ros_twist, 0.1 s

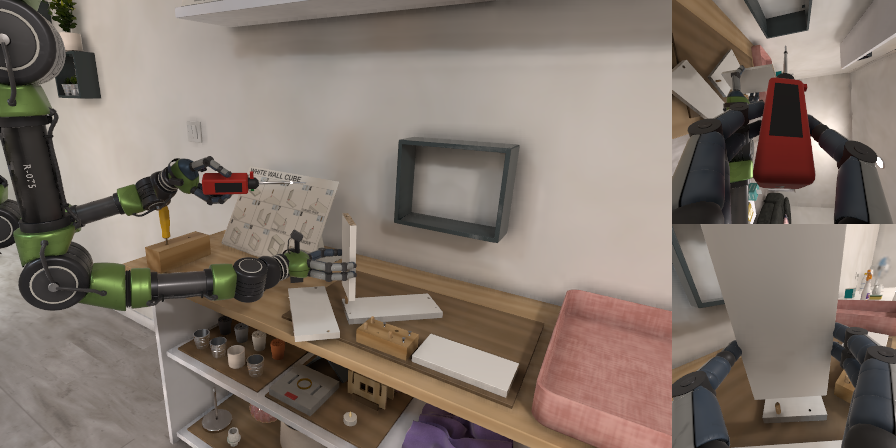R 575 -503 928, 69 -73 2, -73 -69 1, 93, tips 0 -54 145, 12 56 146, -12 56 147. L 476 -214 1094, 33 -94 -10, -20 -17 97, 35, tips 0 26 145, 12 -26 145, -12 -26 146. Base. Camera -201 -1008 1314, 79 54 -30, 57 -82 1

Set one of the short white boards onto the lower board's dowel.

right_twist: {linear: {x: -0.004, y: 0.001, z: -0.012}, angular: {x: 0.00, y: 0.00, z: 0.00}}
right_gripper: {position: 0.078}
right_thumb: {thumb_x: 0.000, thumb_y: 0.000, thumb_z: 0.000}
right_index: {index_x: 0.000, index_y: 0.000, index_z: 0.000}
right_middle: {middle_x: 0.000, middle_y: 0.000, middle_z: 0.000}
left_twist: {linear: {x: 0.000, y: 0.000, z: 0.000}, angular: {x: 0.00, y: 0.00, z: 0.00}}
left_gripper: {position: 0.020}
left_thumb: {thumb_x: 0.000, thumb_y: 0.000, thumb_z: 0.000}
left_index: {index_x: 0.000, index_y: 0.000, index_z: 0.000}
left_middle: {middle_x: 0.000, middle_y: 0.000, middle_z: 0.000}
cmd_vel: {linear: {x: 0.000, y: 0.000}, angular: {z: 0.00}}
